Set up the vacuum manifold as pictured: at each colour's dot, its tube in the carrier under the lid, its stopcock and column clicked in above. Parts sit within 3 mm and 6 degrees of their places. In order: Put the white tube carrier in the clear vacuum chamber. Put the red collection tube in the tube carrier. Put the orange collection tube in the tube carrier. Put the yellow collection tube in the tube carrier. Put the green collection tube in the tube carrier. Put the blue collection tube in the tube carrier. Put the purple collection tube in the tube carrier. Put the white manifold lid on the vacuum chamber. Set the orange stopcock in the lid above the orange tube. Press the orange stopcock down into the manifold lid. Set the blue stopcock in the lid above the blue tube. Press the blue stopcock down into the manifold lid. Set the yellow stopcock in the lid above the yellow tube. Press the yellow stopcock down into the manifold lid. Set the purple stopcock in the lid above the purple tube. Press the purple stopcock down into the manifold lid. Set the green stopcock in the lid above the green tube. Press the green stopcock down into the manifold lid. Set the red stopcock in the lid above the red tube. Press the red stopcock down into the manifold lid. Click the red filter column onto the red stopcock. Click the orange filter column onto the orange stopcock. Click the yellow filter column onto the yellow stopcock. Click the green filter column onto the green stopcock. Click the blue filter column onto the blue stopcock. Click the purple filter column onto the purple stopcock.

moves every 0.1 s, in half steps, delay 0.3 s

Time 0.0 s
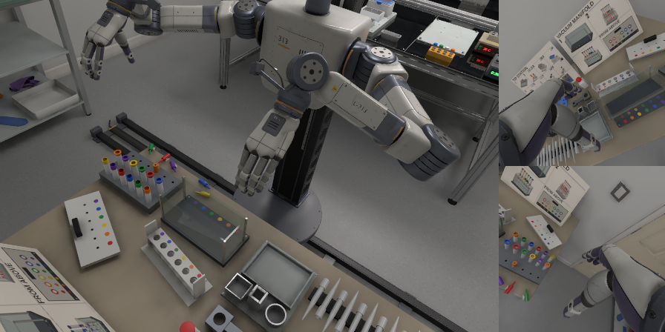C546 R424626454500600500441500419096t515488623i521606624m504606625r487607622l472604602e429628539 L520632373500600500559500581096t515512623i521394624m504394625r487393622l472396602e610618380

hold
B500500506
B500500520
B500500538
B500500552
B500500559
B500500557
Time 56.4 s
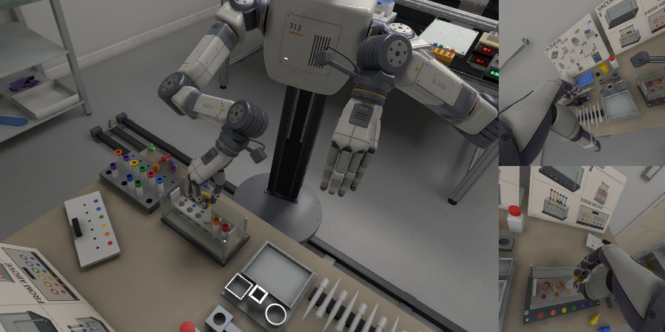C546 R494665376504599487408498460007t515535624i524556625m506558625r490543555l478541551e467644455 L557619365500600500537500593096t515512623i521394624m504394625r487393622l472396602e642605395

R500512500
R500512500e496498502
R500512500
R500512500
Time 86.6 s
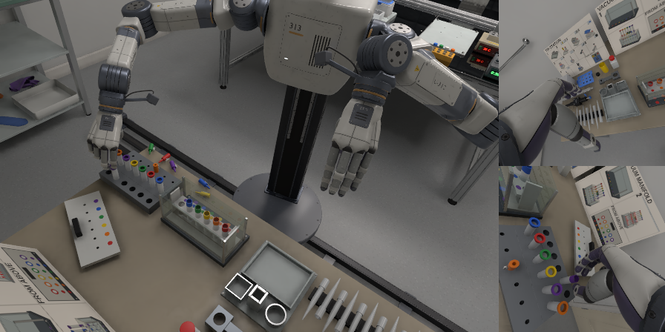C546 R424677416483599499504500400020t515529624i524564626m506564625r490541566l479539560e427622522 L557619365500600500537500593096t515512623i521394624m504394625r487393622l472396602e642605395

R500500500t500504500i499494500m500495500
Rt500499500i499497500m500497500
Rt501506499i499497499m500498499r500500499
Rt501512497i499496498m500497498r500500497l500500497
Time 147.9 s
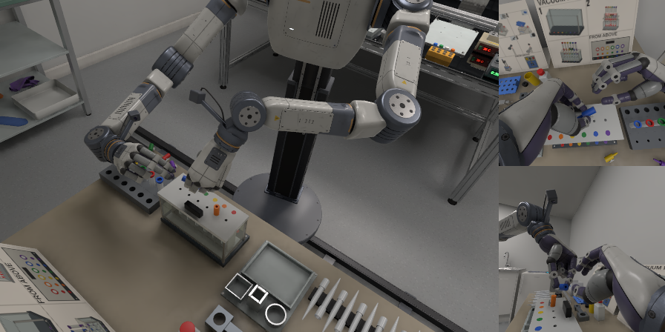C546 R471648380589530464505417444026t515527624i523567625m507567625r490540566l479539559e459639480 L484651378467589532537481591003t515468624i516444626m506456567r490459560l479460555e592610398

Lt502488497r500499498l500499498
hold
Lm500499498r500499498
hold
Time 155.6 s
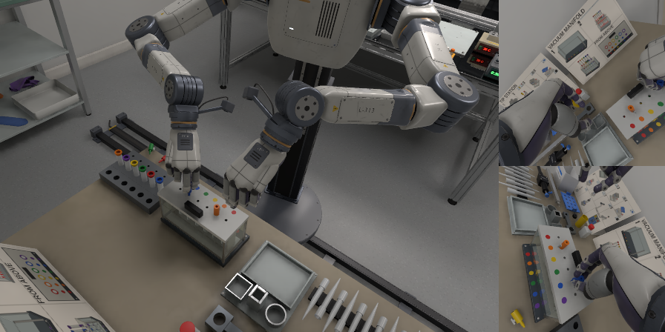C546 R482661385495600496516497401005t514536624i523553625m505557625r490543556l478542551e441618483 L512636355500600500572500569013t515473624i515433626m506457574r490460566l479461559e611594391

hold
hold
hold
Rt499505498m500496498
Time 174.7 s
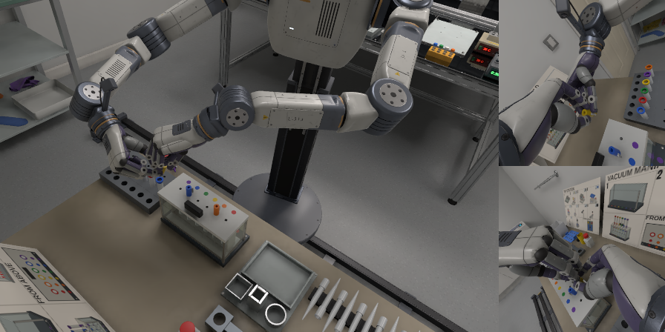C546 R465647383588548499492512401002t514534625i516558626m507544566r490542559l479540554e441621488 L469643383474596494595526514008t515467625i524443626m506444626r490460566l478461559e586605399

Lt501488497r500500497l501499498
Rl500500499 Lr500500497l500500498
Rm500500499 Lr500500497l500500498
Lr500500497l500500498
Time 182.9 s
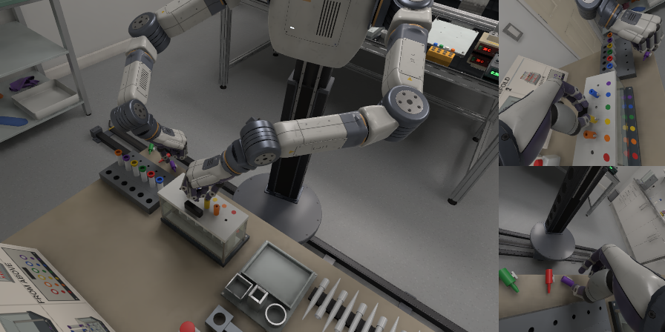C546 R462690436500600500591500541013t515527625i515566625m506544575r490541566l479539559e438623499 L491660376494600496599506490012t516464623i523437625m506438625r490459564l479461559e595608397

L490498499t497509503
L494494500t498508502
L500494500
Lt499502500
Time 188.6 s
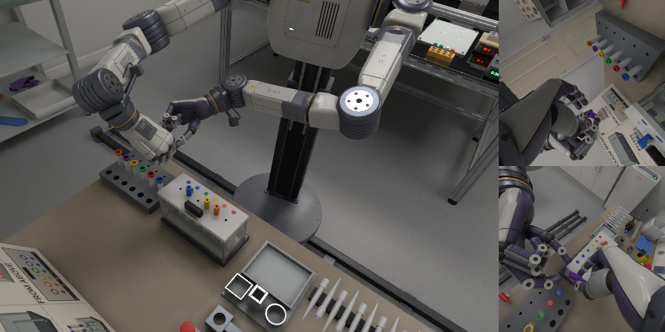C546 R463650398496596529593514467002t515536624i516560626m507544566r490542559l478541554e445607469 L467649409465526410590483460026t515474625i523432625m506433625r490460566l478461559e577615406

L488512477494486498500m500505500e486536529
L494508479t500495500i500504500m500505500e499524514
L497504488t500495500i500504500m500505500
L500502494500500500500i500504500m500505500
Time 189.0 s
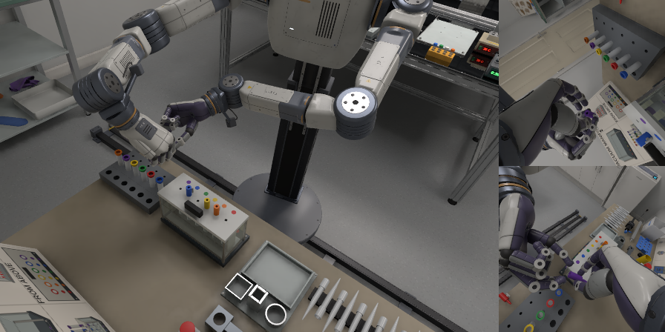C546 R463650398496596529593514467002t515536624i516560626m507544566r490542559l478541554e445607469 L466650407470524408592482466018t515469625i523435625m506436625r490460566l478461559e576618409

L500500498i500504500
Lt500500499i500504500m500500499
Li500504500
Li500505500
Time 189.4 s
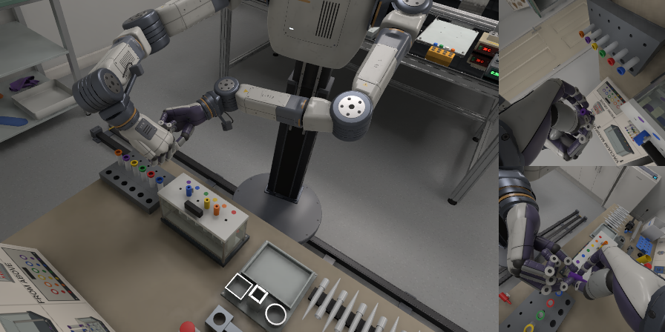C546 R463651398496596529593514467002t515536624i516560626m507544566r490542559l478541554e445607469 L465651404473523406593481468009t515464625i523440625m506441626r490460566l478461559e575621411

Lt501496499i500500499m500502499
Lt501492498i499501499m500504499r500500498l501500499
Lt501490498i499501499m500505499r500500497l501500497
Li499503499
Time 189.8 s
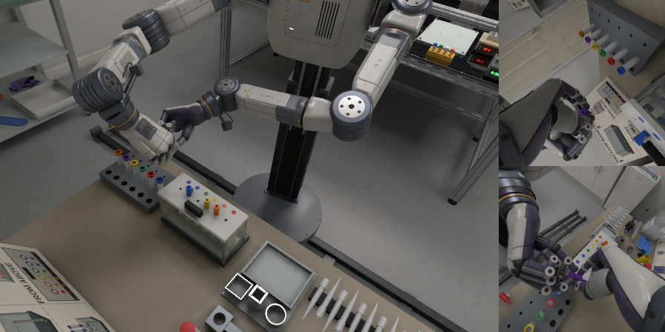C546 R463651398496596529593513467001t515536624i516560626m507544566r490542559l478541554e445607469 L465651404473523406593481468008t515465624i524444626m506441625r490460566l478461559e575621411

Lt501493498m500505498r500500497l501500497
Lr500500497l501500497
R500500500
Rt501503499i501497499 Lr500500497l500500498
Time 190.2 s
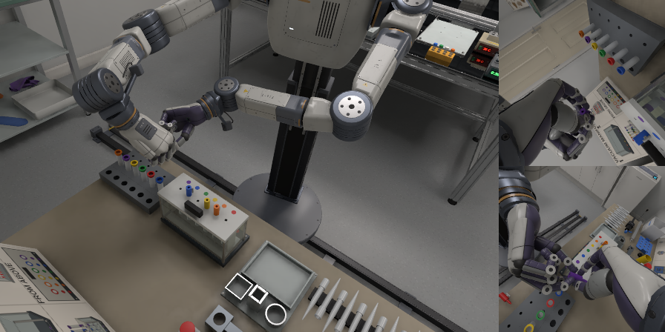C546 R463651398496596529593514467001t515536624i516560626m507544566r490542559l478541554e445607469 L465651404473523406593481469006t515463624i523443625m506441626r490460564l479461557e575621411

Rt500499500i500499500
Rt500498500i500502500 Lt500493498r500499497l500499498
Rt500496500i499504500
Rt500493500i499506499m500500502r500499502l500499501
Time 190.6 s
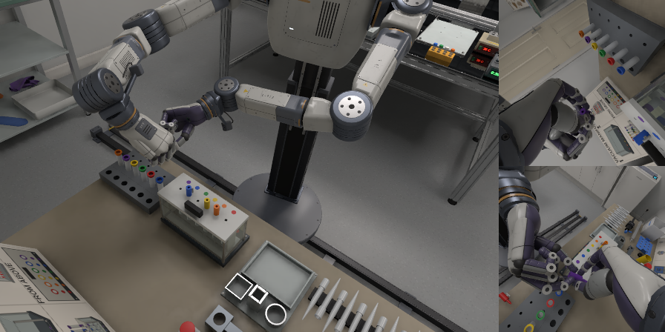C546 R463651398496596529593514467002t515536624i516561626m507544567r490542559l478541554e445607469 L465651404473523406593481468006t515463624i523443625m506442625r490460560l479461554e575621411

Rr500500502l500500502 Lr499499498l500499499
Ri500502500m500500502r500500503l500500502
Rm500500502r500500503l500500502
hold
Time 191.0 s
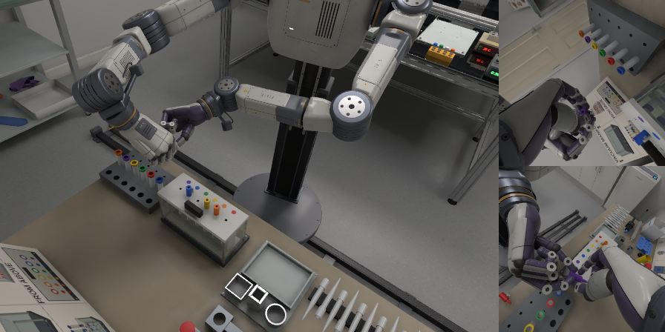C546 R463651398496596529593513467008t515532624i515564626m507544567r490542560l478541554e445607469 L465651404473523406593481469006t515463624i523443625m506442625r491459558l479460552e575621411

Rm499500502r500500502l500500502 Lr500498499l500499499
Rm499500502r500500502
Rm500500502
Rm500500502r500499501l501499501
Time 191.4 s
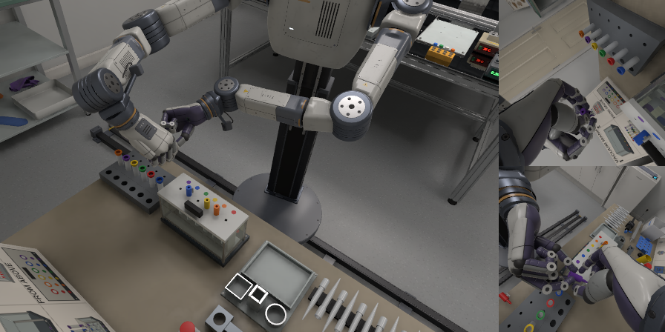C546 R463651398496596529593513467013t515528624i515567626m507544570r490541564l478540557e445607469 L465651404473523406593481468006t515463624i523443625m506442625r490458556l478459551e575621411

R498496500i500498499m500499503r500499501l501499501 L500498504
R486480497i500499500m500500502 L504494520e503518510
R473458492m500500502 L511490537502498500500e507530517
R461438489 L519488540512496497500e507526515
R457434490 L524484526525490494500e504508504
R451448508 L520488496543484491500e499484490
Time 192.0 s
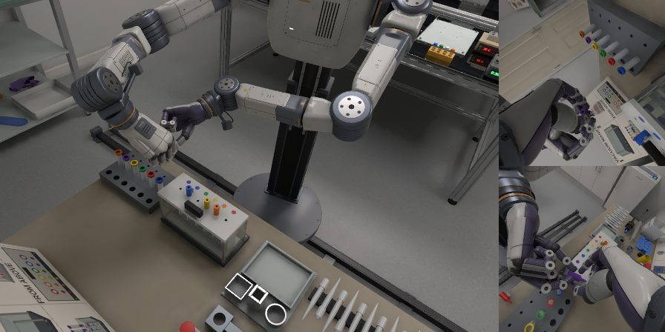C546 R462649398496596529593514467012t515528624i515566625m506543574r490540566l479540559e445606469 L465651405473523406593481469006t515463624i523443625m506442625r490457556l478458551e576622412

R447472532498496500500 L514494471555480488500e496460476
R455514563494490500500 L510498457563478491500t499492497i500504499e495436463
R465550585488484499500 L508498454565476493500e499422458
R476570594486482497500 L508500452565476495500t499491497e505420460
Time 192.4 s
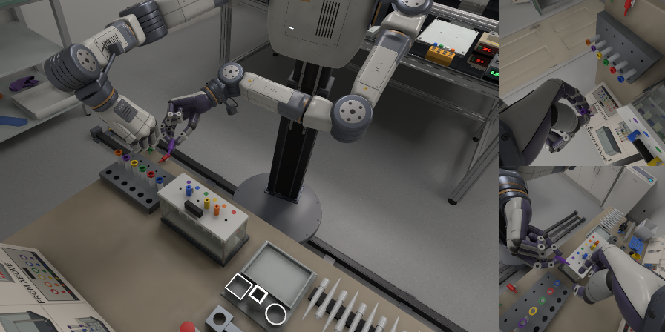C546 R454637397496596528594513467012t515528624i515566626m506544574r490540566l479540559e444599466 L470649410480539410594482471006t515463624i523443625m506442625r490457556l478458551e576624413

R482574593488482495500 L510502453566476497500t500490497i499504498m500505498e509430467
R487576589488482495500 L510504451566476501500e514462479
R487580589488480495500 L510508449568476504500m500506498
R485580587488480495500 L510514453566478507500t500492498m499505498
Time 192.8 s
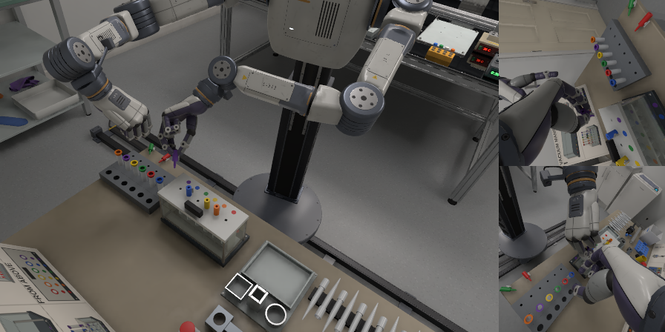C546 R446645412495598521596511475012t515528624i515566626m506544574r490540566l479540559e436604483 L472650402496575434597488480005t515463624i524443625m506442625r490457556l478458551e576610405

R485582587488482495500 L510520457563478509500t500494498i499503499m499504498
R487584585486482495500 L509526463550482508500
R489584581489482493500 L506526474534488507500t500493497m500504498
R489588579489482493500 L503518486516494503500t500491497
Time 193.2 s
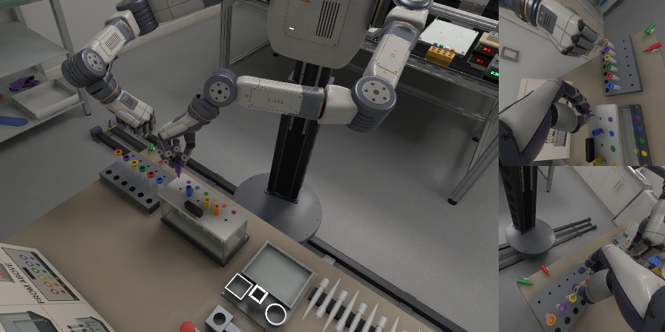C546 R444660429495599512599506488012t515528624i515566626m506544574r490540566l479540559e431610502 L474653394502596473600496492005t515463624i524443625m506442625r490457556l478458551e579607402

R488588573491482493500 Lt500493498
R491576557492488495500 L500502500500498500500
R495560536 L500500500
R499534518
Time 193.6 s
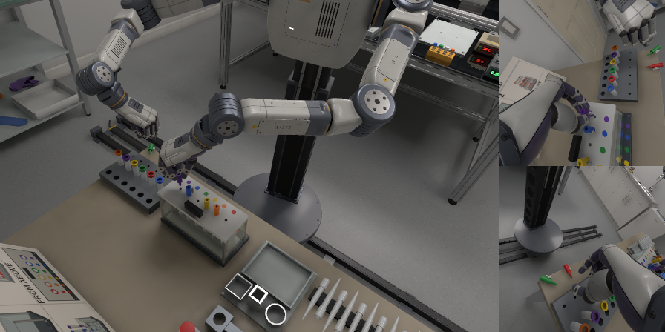C546 R441678446498600503600502500012t515528624i515566626m506544574r490540566l479540559e431611517 L475657389499600500600501501005t515463624i524443625m506442625r490457556l478458551e580612404

hold
hold
hold
hold
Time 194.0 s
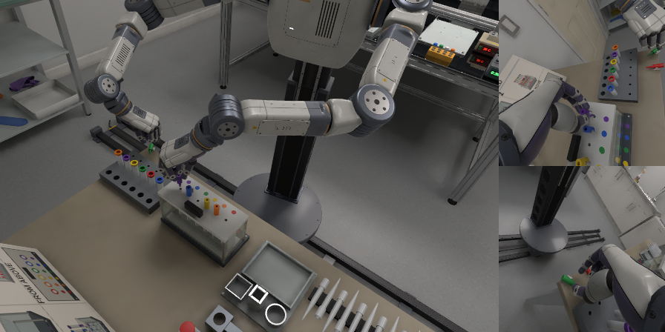C546 R440690454500600500600500505012t515528624i515566626m506544574r490540566l479540559e432614522 L475658389499600500600501502005t515463624i524443625m506442625r490457556l478458551e580612404

L500500502498508502500
L504498502494520503500
L506500502492524503500
L504504502494516503500
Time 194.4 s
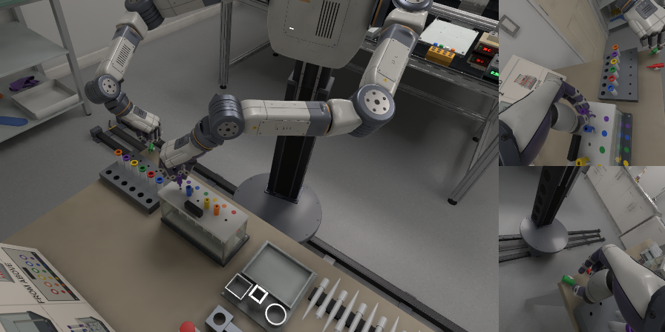C546 R440690454500600500600500505012t515528624i515566626m506544574r490540566l479540559e432613522 L475658389499600500600501501005t515463624i524443625m506442625r490457556l478458551e580612404

L502510502498508502500
L500512502
L498512500
L498512500
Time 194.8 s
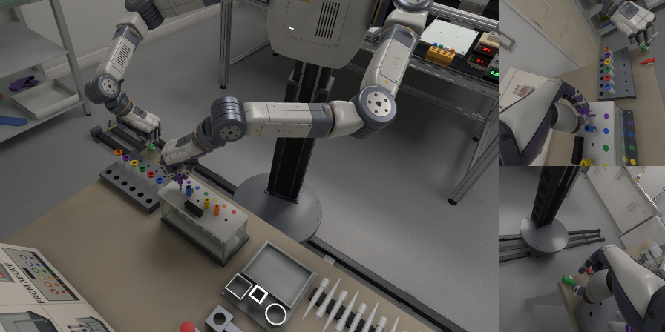C546 R440690454500600500600500505012t515528624i515566626m506544574r490540566l479540559e432613522 L476658389497600495599503489005t515463624i524443625m506442625r490457556l478458551e581612404

L500512500
L500500500t500492497
Lm500504498
hold
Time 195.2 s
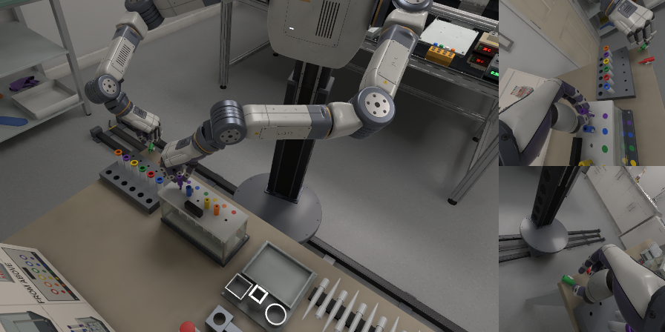C546 R440690454500600500600500505012t515528624i515566626m506544574r490540566l479540559e432613522 L476660389496600495599503488005t515463624i524443625m506442625r490457556l478458551e581613404

L500500500i499504499
hold
hold
L502494500t499494499i499503499m500504499
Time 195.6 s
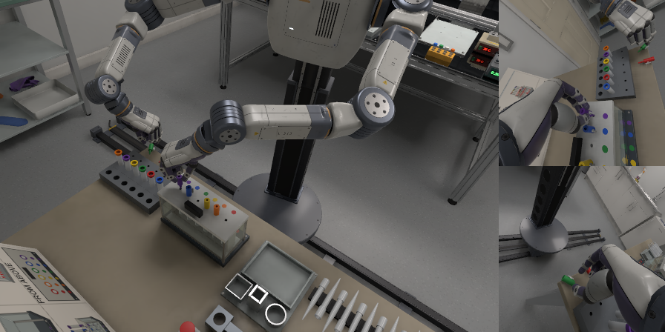C546 R440690454500600500600500505012t515528624i515566626m506544574r490540566l479540559e432614522 L476659389496600496599503488005t515463623i524443625m506442625r490457556l478458551e581613404

L502486500
L502486500
Lt500493498
hold
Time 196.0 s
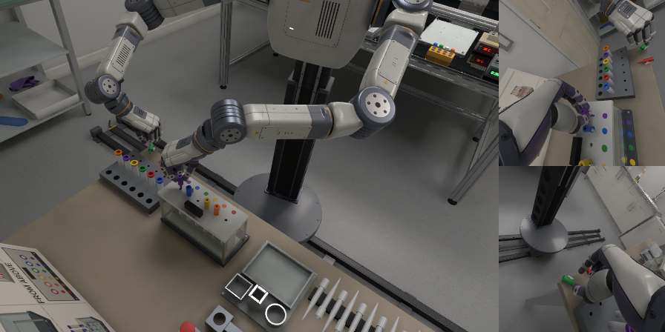C546 R440690454500600500600500505012t515528624i515566626m506544574r490540566l479540559e432613522 L476659389497600496599503488005t514463624i523443625m506442625r490457556l478458551e581613404

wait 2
L498504498498500500500
L496506498
L496510498
L498510500
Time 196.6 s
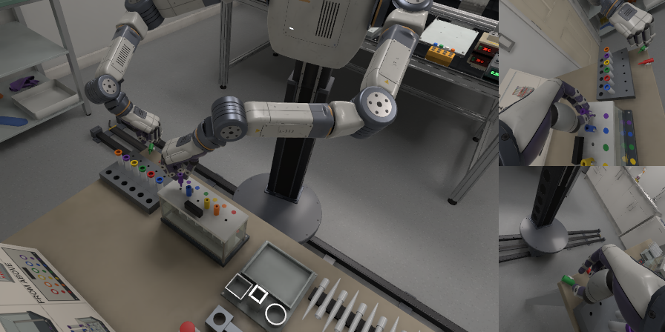C546 R440690454500600500600500505012t515528624i515566626m506544574r490540566l479540559e432613522 L476657389496600496599503488005t514463624i523443625m506442625r490457556l478458551e581613404

L500510500
L500510500
L500510500
L500510500
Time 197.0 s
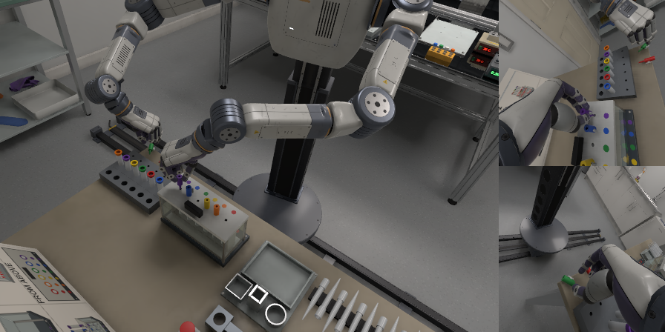C546 R440690454500600500600500505012t515528624i515566626m506544574r490540566l479540559e432613522 L476659389497600495599503488005t514463624i523443625m506442625r490457556l478458551e581613404

L500510500
L500512500
L500512500
L502510500
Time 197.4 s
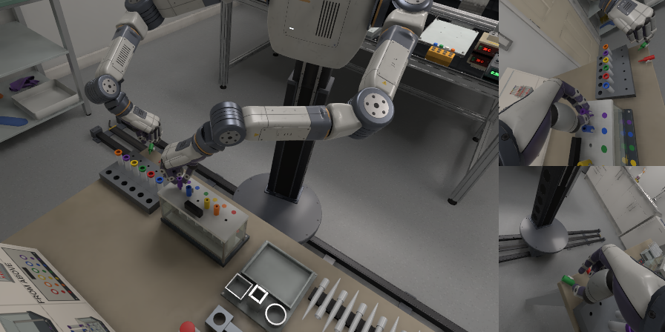C546 R440690454500600500600500505012t515528624i515566626m506544574r490540566l479540559e432613522 L476661389496600495599503488005t514463624i523443625m506442625r490457556l478458551e581614405

hold
L500502498
hold
hold
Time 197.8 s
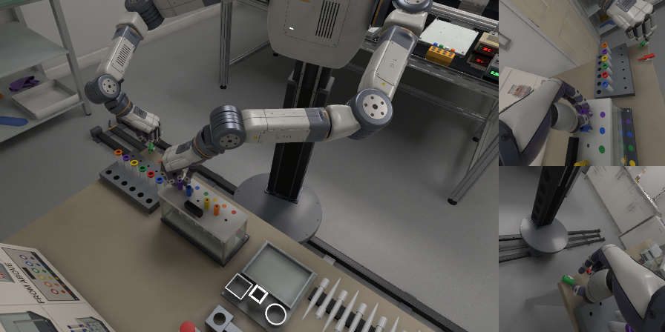C546 R440690454500600500600500505012t515528624i515566626m506544574r490540566l479540559e432613522 L476663389497600495599503488005t514463624i523443625m506442625r490457556l478458551e581615405

hold
L500502500t500497499i500502500m500502499
Lt499500500i500501500m500501500
L500500500t500502500i500498500m500498500
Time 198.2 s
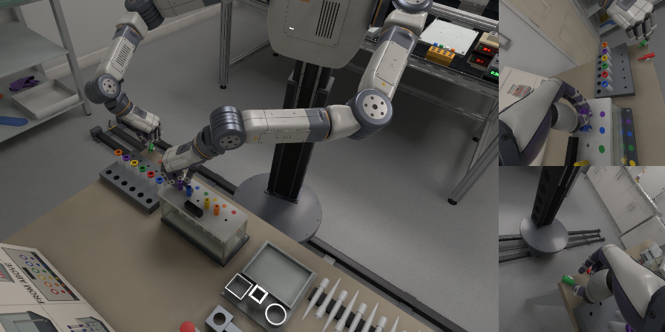C546 R440690454500600500600500505012t515528624i515566626m506544574r490540566l479540559e432613522 L476663389496600495599503488005t514463624i523443625m506442625r490457556l478458551e580615405

L500494500t500504500i500495500m500495500
L500482498
L496472500t500503500m500498500
L486476501r500501502l500501501
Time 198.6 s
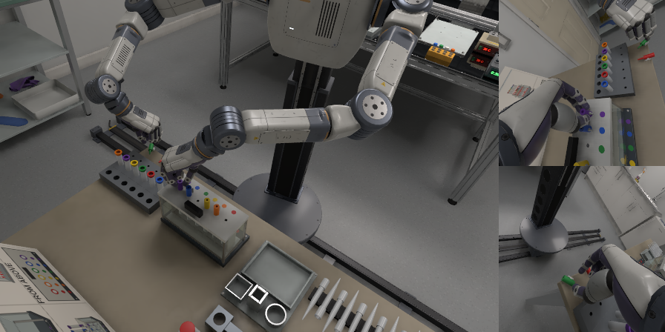C546 R440690454500600500600500505012t515528624i515566626m506544574r490540566l479540559e432613522 L476663389497600495599503488008t514465624i523442625m506441625r490457556l478458551e580615405

L474488504t501501500r500502506l501502505e476476502
L476502504r500502504l501503505e478478502
L486510503r500501507l501502506e488486501
L500516498r500501505e502496498
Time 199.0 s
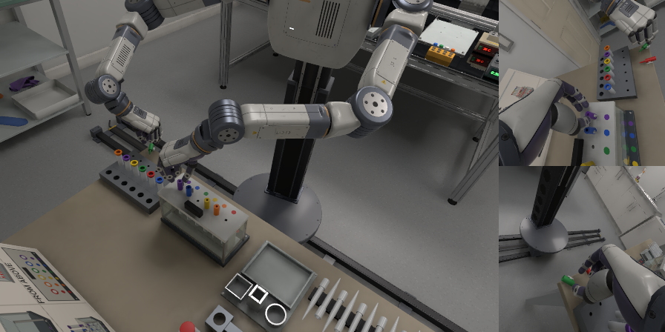C546 R441690454500600500600500505012t515528624i515566626m506544574r490540566l479540559e432613522 L474659389496600495599503488015t514468624i524438625m506438625r490458557l478459551e580613405

L508520495l500500503e508500497
L512528495r500500502e512506497
L511532493500498500500t500502501e512504495
Lt499505501
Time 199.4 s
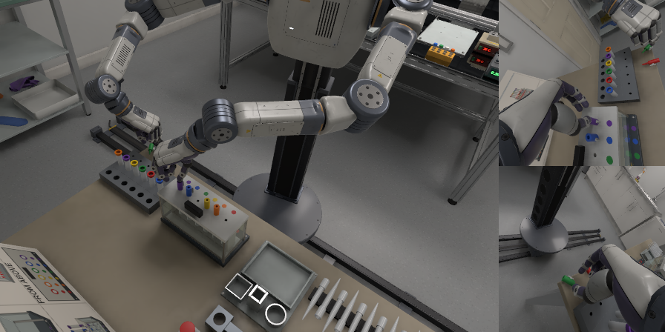C546 R440690454500600500600500505012t515528624i515566626m506544574r490540566l479540559e432613522 L472660389496600495599503488015t515468624i524438625m506438625r490460564l479461558e576610405

L502528494t499507502
L494516498t498509503e498496500
L490504499t498510503e492482497
L490498501e494482498
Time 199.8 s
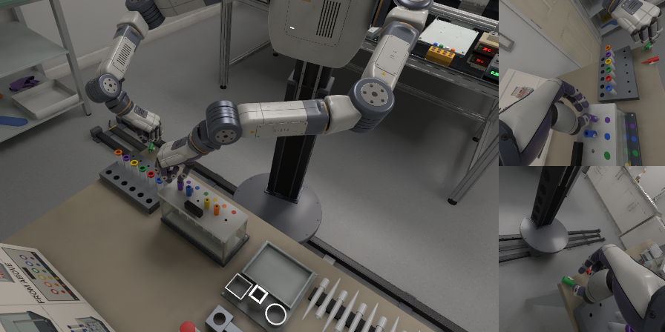C546 R441690455500600500600500505012t515528624i515566626m506544574r490540566l479540559e432614522 L473660389496600494599504489010t516463622i524438625m506438625r490460566l479461559e578608403

L494494500t498508502
L500492500
Lt499501500
Lt501496499l500500501
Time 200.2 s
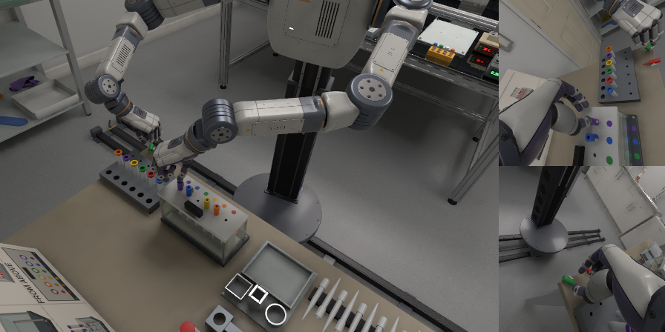C546 R440690454500600500600500505012t515528624i515566626m506544574r490540566l479540559e432614522 L471660389497600495599503489017t515470625i524438625m506438625r490460566l479461559e577605403

Lt501495499
hold
R500508500
R500522502
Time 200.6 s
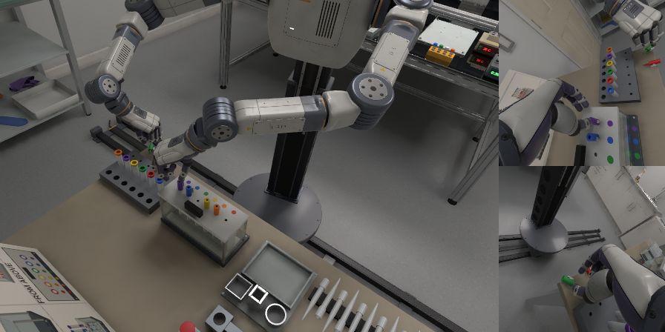C546 R441690454500600500600500505012t515528624i515566626m506544574r490540566l479540559e432613522 L472659389496600495599503489019t514472625i524438625m506438625r490459566l478461559e577605403

R498530502500498500500
R498528502
R500524500
R500522500
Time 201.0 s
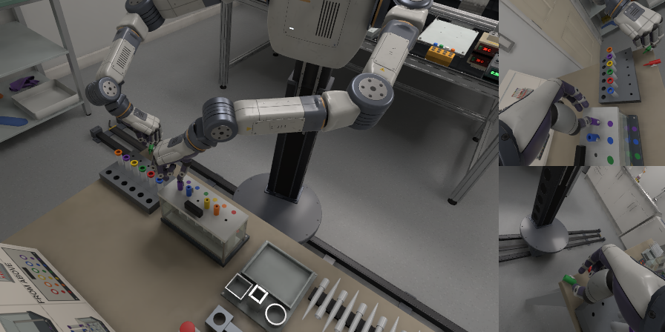C546 R440693454500600500600500505012t515528624i515566626m506544574r490540566l479540559e432614522 L471659389496600495599503489016t515469625i524438625m506438625r490459566l478461560e577605403

R500516500
hold
hold
Rt500504501i500495500
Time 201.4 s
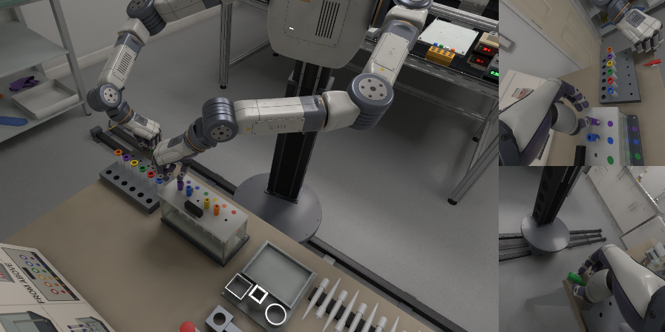C546 R440697454500600500600500506012t515528624i515566626m506544574r490540566l479540559e433617520 L471659389496600495599503489016t515469625i524438625m506438625r490459566l478461560e577605403

hold
Ri500494500
Rt500507500i500494500
Rt500508499i501494500
Rt500504499i500497499
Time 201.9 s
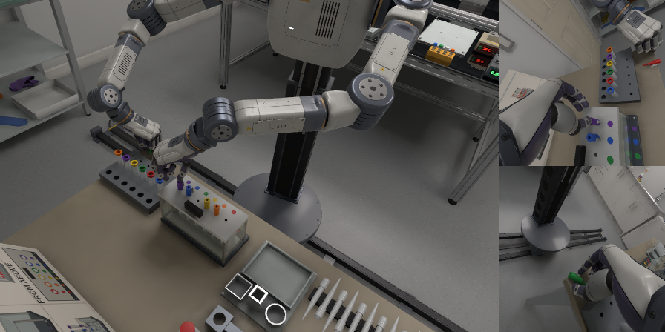C546 R440697454500600500600500506009t515529625i515563626m506544574r490540566l479540559e433617520 L471659389496600495599503489016t515469625i524438625m506438625r490459566l478461560e577605403

Rt500507498i501494498m500500499r500500499
Rt501509497i502491497m500500497r500500497l500500498
hold
Rt501509497m500500497r500500497l500500497
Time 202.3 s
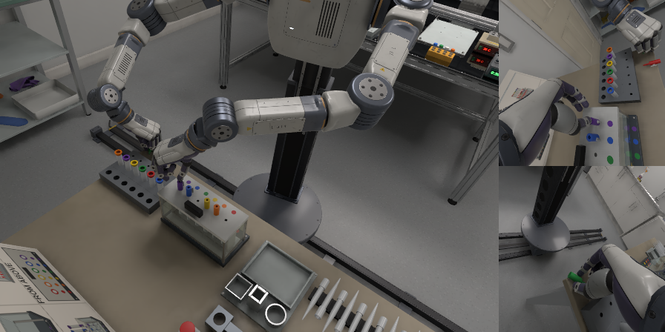C546 R440697454500600500600500506004t515532625i516559626m506544574r490540566l479540559e433617520 L472659389496600495599503489016t515469625i524438625m506438625r490459566l478461560e577605403

Rm500500497r500500497
Rm500500497l501501498
hold
Rt501509498m500500498r500501499l500501499
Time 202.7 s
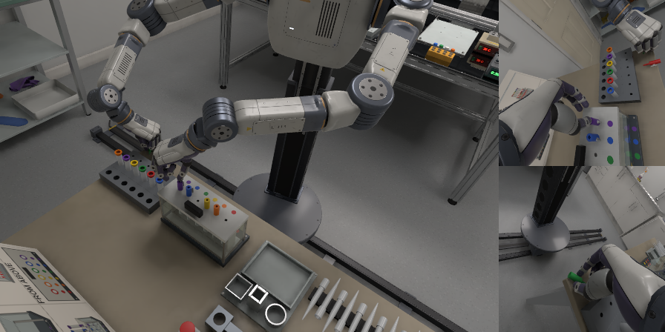C546 R440697454500600500600500506003t515533625i516558626m506544572r490540563l478540557e433617520 L472659389496600495599503489016t515469625i524438625m506438625r490459566l478461560e577605403

R500490498502502500500 L500490504502494506500t500505499i500494500m500495500
R502464494 L499472512505482514500
R506440476510512497500 L500462522506468527500
R512426455521530494500 L501462532505456535500i500499500
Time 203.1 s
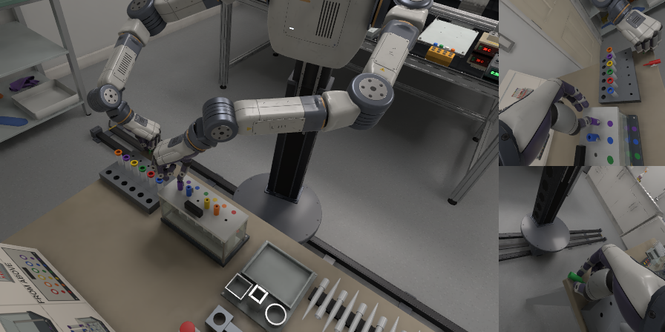C546 R440697454500600500600500506003t515533625i517558626m506544568r490541560l479541555e433617520 L471659389496600495599504489016t515469625i524438625m506438625r490459566l478461560e577605403

R517428439531542488500 L501470540505452541500
R517436435531546486500 L497478542503452540500
R515444435531544485500 L493482542501452540500
R516446433530546480500 L490482545495450542500
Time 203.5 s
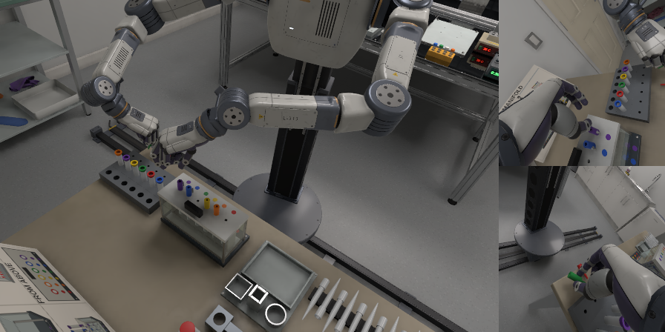C546 R442685449504600509600497492002t515534625i517558626m506544568r490541560l478541555e432615518 L471651394478597495597522513026t515474624i524433625m506433625r490459566l478461560e586606399

R518448431530548476500 L490484547491450541500
R518446429528550474500e510500449 L488488549487448541500
R518448427526550472500e510498455 L484494547485448539500e460590599
R518450427523550470500t502508498 L477504536485458531500e454548570
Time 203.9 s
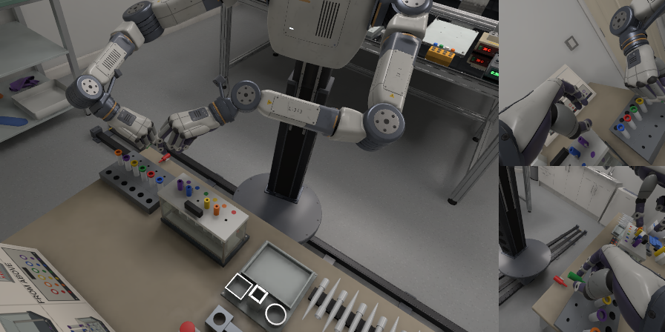C546 R446674436522594526591490460002t515534625i517558626m506544568r490541560l478541555e434617507 L469647403455588483577548541026t515474624i524433625m506433625r490459566l478461560e591624405

R518452425521550468500 L476512524488470519500e457516539
R518454423517550467500 L483512511493486509500e473500516
R520458423515546469500
R519466435508532479500
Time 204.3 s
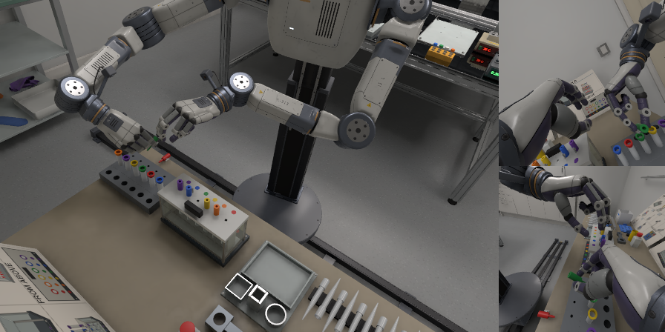C546 R450663421550581529569483429002t515534625i517558626m506544568r490541560l478541555e436617497 L465645410444573460548568556026t515474624i524433625m506433625r490459566l478461560e585641423

R516476453503514490500
R510486475
R503496490500502500500
hold
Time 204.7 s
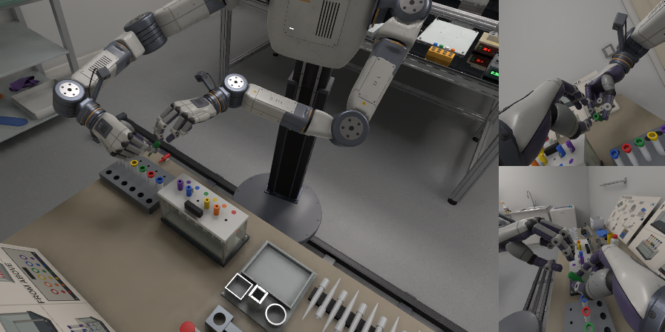C546 R455654407570568520544480413002t516534625i517558626m506544568r490541560l478541555e438619492 L464646411444570457544570556026t515474624i524433625m506433625r490459566l478461560e582641425

hold
L498502498i500501500m500501500
L493512493498498500500t500496501i500505500m500505500e491490493
L485520489498496500500e483480487
